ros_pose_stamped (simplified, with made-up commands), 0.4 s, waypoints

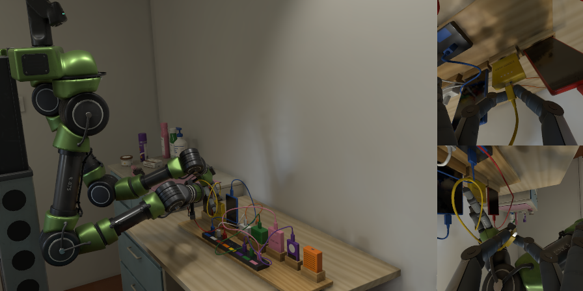R 455 -61 209, 36 88 -32, -93 36 -5, 47, tips 0 -8 146, 12 102 130, -12 11 146. L 608 24 135, 45 0 -89, 42 88 21, 51, tips 0 13 145, 12 -103 128, -12 -8 142. Base. Camera -201 -1519 748, 46 86 -23, 88 -48 -5
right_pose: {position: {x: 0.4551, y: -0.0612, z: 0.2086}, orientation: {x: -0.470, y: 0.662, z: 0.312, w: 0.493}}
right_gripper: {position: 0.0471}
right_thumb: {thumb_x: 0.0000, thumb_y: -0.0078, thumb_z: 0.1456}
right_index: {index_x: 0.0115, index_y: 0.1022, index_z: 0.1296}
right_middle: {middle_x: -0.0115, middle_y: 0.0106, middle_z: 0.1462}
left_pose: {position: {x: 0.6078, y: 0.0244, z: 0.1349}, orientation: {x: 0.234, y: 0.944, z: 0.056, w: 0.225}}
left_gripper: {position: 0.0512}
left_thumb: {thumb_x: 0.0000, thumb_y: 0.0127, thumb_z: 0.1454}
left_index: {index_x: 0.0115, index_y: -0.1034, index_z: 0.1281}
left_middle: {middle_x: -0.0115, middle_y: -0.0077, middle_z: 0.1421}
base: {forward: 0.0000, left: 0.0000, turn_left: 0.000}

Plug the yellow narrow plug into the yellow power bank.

right_pose: {position: {x: 0.4556, y: -0.0615, z: 0.2082}, orientation: {x: -0.470, y: 0.662, z: 0.312, w: 0.493}}
right_gripper: {position: 0.0316}
right_thumb: {thumb_x: 0.0000, thumb_y: -0.0030, thumb_z: 0.1438}
right_index: {index_x: 0.0115, index_y: 0.1036, index_z: 0.1279}
right_middle: {middle_x: -0.0115, middle_y: 0.0022, middle_z: 0.1430}
left_pose: {position: {x: 0.6076, y: 0.0241, z: 0.1315}, orientation: {x: 0.218, y: 0.948, z: 0.060, w: 0.223}}
left_gripper: {position: 0.0362}
left_thumb: {thumb_x: 0.0000, thumb_y: -0.0096, thumb_z: 0.1346}
left_index: {index_x: 0.0115, index_y: -0.1034, index_z: 0.1282}
left_middle: {middle_x: -0.0115, middle_y: 0.0153, middle_z: 0.1292}
